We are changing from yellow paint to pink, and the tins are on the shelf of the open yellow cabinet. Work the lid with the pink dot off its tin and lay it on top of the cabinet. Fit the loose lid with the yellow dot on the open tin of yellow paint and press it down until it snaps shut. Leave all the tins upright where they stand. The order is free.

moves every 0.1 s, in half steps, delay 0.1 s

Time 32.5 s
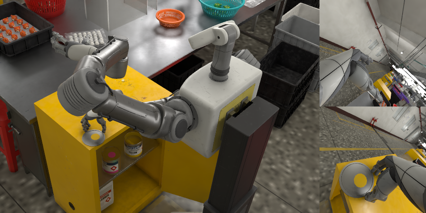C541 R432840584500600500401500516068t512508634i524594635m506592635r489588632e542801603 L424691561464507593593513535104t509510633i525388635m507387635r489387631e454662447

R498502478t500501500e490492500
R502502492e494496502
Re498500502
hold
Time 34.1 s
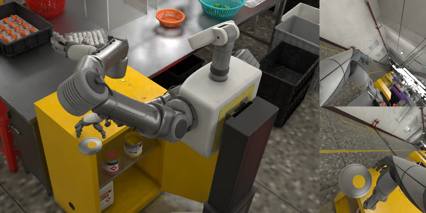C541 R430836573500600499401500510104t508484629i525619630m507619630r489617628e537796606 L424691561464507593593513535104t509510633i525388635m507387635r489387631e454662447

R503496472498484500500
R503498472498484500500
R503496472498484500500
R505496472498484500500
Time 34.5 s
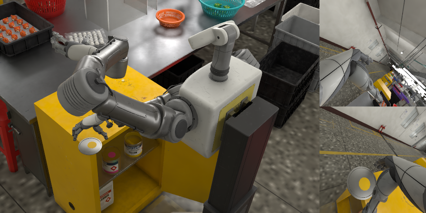C541 R430836567500600498400500499104t507479627i525624628m507623629r489624625e536795606 L424691561464507593593513535104t509510633i525388635m507387635r489387631e454662447

R503498474498484500500
R502508478498488500500
R502516484498492502500
R504524490e500498500
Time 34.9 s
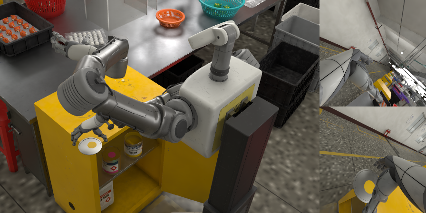C541 R430837563500600497401500490104t507478627i525624628m507623629r489624625e535795605 L424691561464507593593513535104t509510633i525388635m507387635r489387631e454662447

R504526496498498500500e498494506
R504524500e496492508
R502520502e496494508
R502510502e496494506
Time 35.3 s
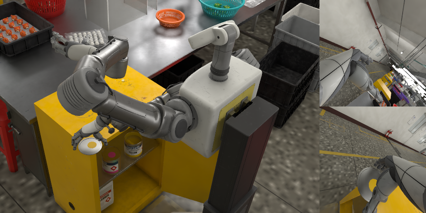C541 R430843562501600496401500489104t507478627i525624628m507623629r489624625e535794607 L424691561464507593593513535104t509510633i525388635m507387635r489387631e454661447

hold
hold
hold
R504500498
R504502498t500501500i500498501m500499501r500499501
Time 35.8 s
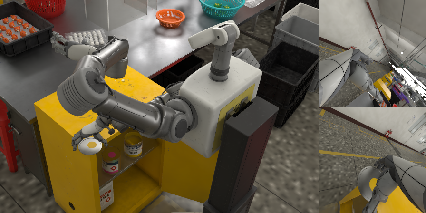C541 R431844562501600496401500489104t507478627i525624628m507623629r489624625e535794607 L424691561464507593593513535104t509510633i525388635m507387635r489387631e454661447

R504502498t501504502i500495503m500495503r500495503
Rt501507504i500492505m500492505r500492505
Rt501510506i500490506m500490506r500489506
Rt501507504i500489505m500490504r500490504
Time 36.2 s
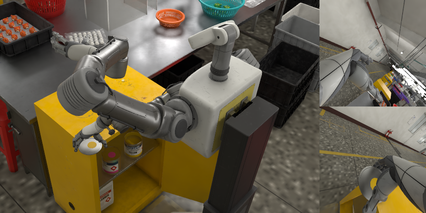C541 R431844562501600496401500489104t508486631i525615634m507614634r489615630e535794607 L424691561464507593593513535104t509510633i525388635m507387635r489387631e454661447

Rt500501500i500495503m500495502r500495502
Rt500502501i499500500m500501500r500496500
Rt500509503i499499501m500501500
Rt500510503
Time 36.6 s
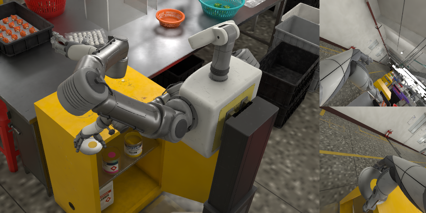C541 R431844562501600496401500489104t508487632i525614634m507612635r489609631e535794607 L424691561464507593593513535104t509510633i525388635m507387635r489387631e454661447

Rt500508502i500496501r500499500
Rt500507502r500498501
Rt500507502
Rt500507502
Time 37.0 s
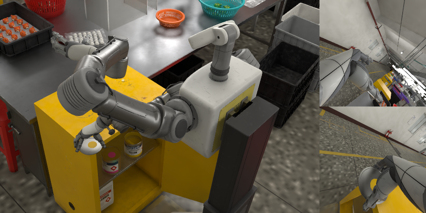C541 R431844562500600496401500489104t508487632i525613634m507612635r489609632e535794607 L424691561464507593593513535104t509510633i525388635m507387635r489387631e454661447

Rt500509502r500501500
Rt500509503
Rt500509502
Rt500508502
R504498500t500508502
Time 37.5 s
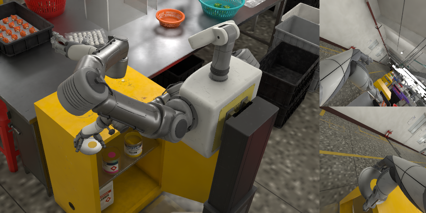C541 R431844562500600496401500489104t509488632i525613634m507612635r489610632e535794607 L424691561464507593593513535104t509510633i525388635m507387635r489387631e454661447

R504490500t500508502
R502478502t500508502
R502470502t500508502
R504470504t499507502i499500500
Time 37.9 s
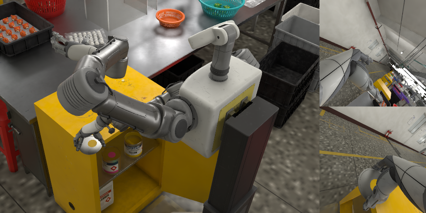C541 R431840562500600496401500489104t509489632i525611635m507612635r488610632e534793608 L424691561464507593593513535104t509510633i525388635m507387635r489387631e454661447

R506472506t499507502
R504476508t499507502
R504484508t499507502r501499500
Rt499507502i500499500m500499500
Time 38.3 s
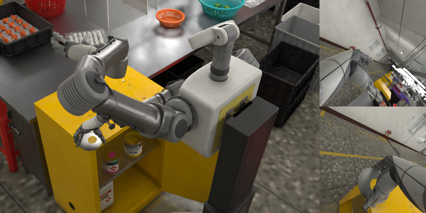C541 R431836564501600496401500489104t509488633i525612635m507612635r488611631e534792610 L424691561464507593593513535104t509510633i525388635m507387635r489387631e454661447

Rt499507502
Rt499507502
R504498498t499508502r500498500
R516500490500498506500t499508502i499500500
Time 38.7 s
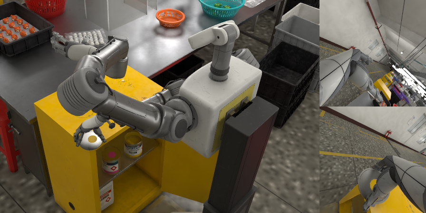C541 R431836564500600496401500489104t509488632i526612635m507612635r488610631e534792610 L424691561464507593593513535104t509510633i525388635m507387635r489387631e454661447

R532504481498498512500t499508502
R551508471496496518500t499507502r501497501
R563508463494496522500t499507502
R571510459493496526500t499507501
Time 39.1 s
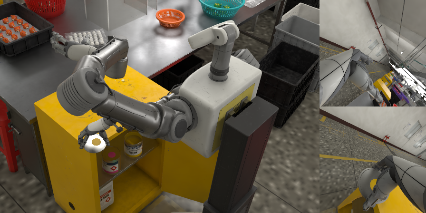C541 R439837558489599494402488487104t509488632i525612635m507612635r488610631e545800610 L424691561464507593593513535104t509510633i525388635m507387635r489387631e454661447

R573510458493494526500t499507502r501498500
R567510459493494524500t499507502e582544488
R559510465494496520500t498506501e572536486
R547508473496496516500t498507502
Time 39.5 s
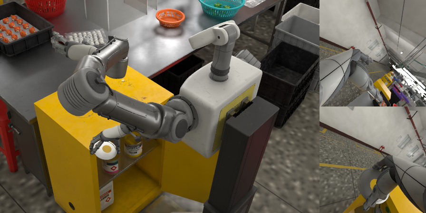C541 R452839550472595489406471484104t509488632i525612635m507612635r489610631e563810607 L424691561464507593593513535104t509510633i525388635m507387635r489387631e454662447

R532506481498496512500t498507502r500497501
R518502488498498506500t498506501
Rt498507502
Rt498508502r501498500
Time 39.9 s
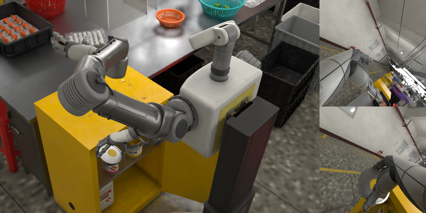C541 R456840547467594487408466483104t508487632i525612635m507612635r488610632e569813605 L424691561464507593593513535104t509510633i525388635m507387635r489387631e454662447

Rt498508502
Rt498507502 L504498500
R502504500t498508502 L504504500
R502514500t498508502e498514502 L504512500e500516502
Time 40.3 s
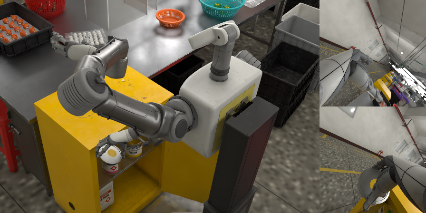C541 R456840547468594487408466483104t509488632i525612635m507612635r489610631e569813605 L424691561464507593593513535104t509510633i525388635m507387635r489387631e454662447

R502526500t498507501r501497501e498528502 L504524500e500530500
R504536500t498506501e498540502 L504536500e500542500
R502542500t498506501e500542500 L504544500e498542502
R502552500t498506501m500498500e502546498 L504552500e498542508
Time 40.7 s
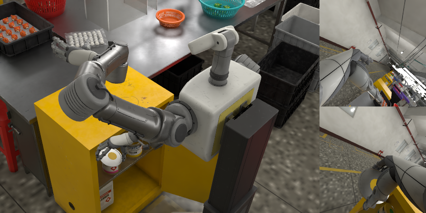C541 R456848547468594487408466483104t509489632i525612635m507612635r489610632e569820605 L424699561464507593593513535104t509510633i525388635m507387635r489387631e454669447

R502550500t497506501r500498500e502546498 L506550500e498542506
R504544500t497505501e500544500 L506544500e498544502
R504540500t497506501e500542500 L504540500e498544500
R502542500t497506501e500542500 L504540498e498542502
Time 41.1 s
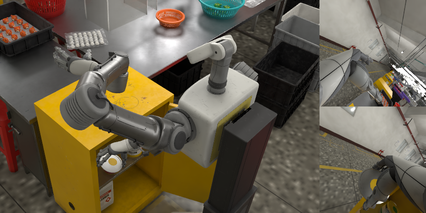C541 R456858547468594487408466483104t509489632i525612635m507611635r488610631e570830605 L424709561464507593593513535104t509510633i525388635m507387635r489387631e454678448

R502540500t497506502m500499501r501497501e498540500 L504538498e500542500
R502536500t497506501e498540502 L504536500e500542500
R502538500t497506501e498542502 L504538500e500542502
R502542500t497506501r501499500e498542500 L504542500e500542504
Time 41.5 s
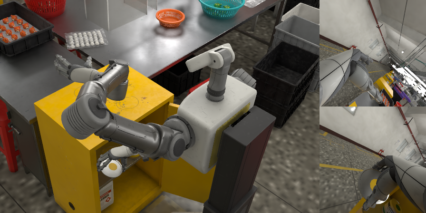C541 R456867547468594487408466483104t509489632i525612635m507611636r488610632e570838605 L424718561464507593593513535104t509510633i525388635m507387635r489387631e454687448

R502540500t497506502e498542502 L504540500e500542502
R502538500t497506502e498542502 L504540500e498544502
R502538500t497506502r500498500e498542502 L504538500e498544500
R502540500t497507502e500542502 L504538500e498544500
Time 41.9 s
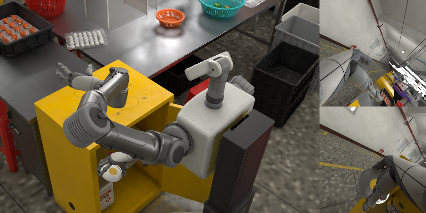C541 R456877547468594487408466483104t509488632i525612635m507612636r488610631e569847605 L424728561464507593593513535104t509510633i525388635m507387635r489387631e454696448

R502540500t497507502e500542500 L504540500e500542502
R504540500t497507502r501497501e500542500 L504540500e500542502
R504540500t497507502e500542502 L504540500e500542502
R502542500t497507502e498542502 L504540500e498544502
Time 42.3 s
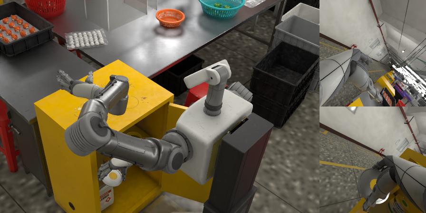C541 R456885547468594487408466483104t508488632i525612635m507612636r488610631e570856605 L424735561464507593593513535104t509510633i525388635m507387635r489387631e454704448

R502538500t497507502r501498500e498542502 L504538500e500544500
R502528500t497507502e496540504 L504530500e502546494
R502516500t497507502e496528504 L504518500e500534496
R502506500t497507502e496512502 Le500514498
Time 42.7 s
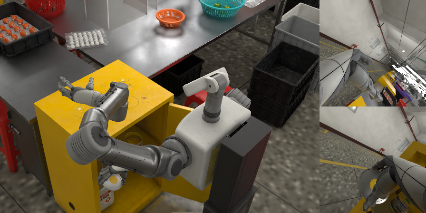C541 R456891547468594487408466483104t508488632i525612635m507612636r489610631e569864605 L424742561464507593593513535104t509510633i525388635m507387635r489387631e454713447

R502500500t497507502e498500500
Rt497507502r500497501e500498500
Rt497507502
Rt497507502
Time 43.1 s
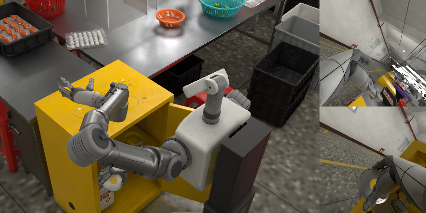C541 R456891547468594487408466483104t508488632i525612635m507612636r488610632e569864605 L424742561464507593593513535104t509510633i525388635m507387635r489387631e454713447

R504500502500502502500t497507502r501498500
R518502516500508502500t497507502
R533504535500516502500t497507502
R551508555502524502500t497507502
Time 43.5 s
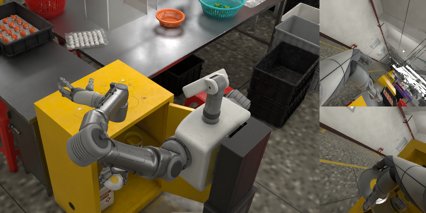C541 R459892551466593489407465489104t508488632i525612635m507612636r489610631e574866604 L424742561464507593593513535104t509510633i525388635m507387635r489387631e454713447

R563512567502532502500t497507502e586522482
R568514573502536502500t497507502r500497501e595518476
R568512575502536502500t497507502e595514470
R568512575502536504500t497507502e593510466
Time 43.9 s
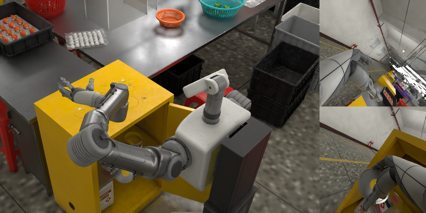C541 R472894566463593498408463511104t508488632i525612635m507612636r488610631e594870599 L424742561464507593593513535104t509510633i525388635m507387635r489387631e454713447

R570514577502536504500t497507502r501498500e589506464
R570514577502538502500t497507502e583502462
R570514577502538502500t497507502e575498462
R568514577504536502500t497507502e571496461
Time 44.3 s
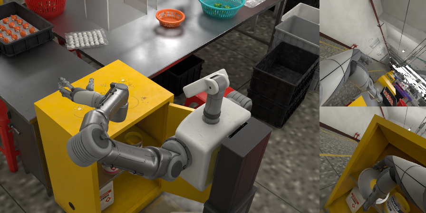C541 R486897583462592508414462534104t508488632i525612635m507612636r488610631e611870592 L424742561464507593593513535104t509510633i525388635m507387635r489387631e454713447

R568514577504536502500t497507502e565494461
R568512577502538502500t497507502r501497501e557492463
R568512577502538504500t497507502e553490465
R568514577502538504500t497507502e547490467
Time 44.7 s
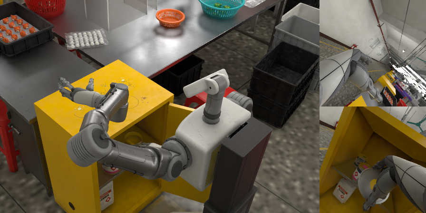C541 R500900599464591519427460555104t508488632i525612635m507612636r489610631e624868585 L424742561464507593593513535104t509510633i525388635m507387635r489387631e454713447

R568514575502536502500t497507502r500498500e541490469
R564512573502536502500t497507502e533492473
R561512569504534502500t497507502e524494477
R549510555504526502500t497507502r501497501
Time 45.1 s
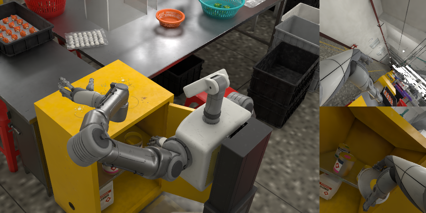C541 R515903616469590529445457572104t508488632i525612635m507612636r488610631e632866580 L424742561464507593593513535104t509510633i525388635m507387635r489387631e454713447

R533506539502518500500t497507502
R518502520500510500500t497507502
Rt497507502r501498500
R502500500t497507502
